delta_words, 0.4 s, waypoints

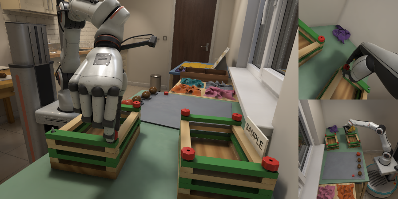R -81 215 392, 0 100 0, -1 0 -100, 15, tips 24 42 175, 22 92 177, 9 64 99, -14 59 88, -31 57 79. Base. Camera 347, 1 32 95, 100 -4 0

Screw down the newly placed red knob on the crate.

R right 0 close 13t479510500i519491500m500500499r500500500l500501499 B500500500
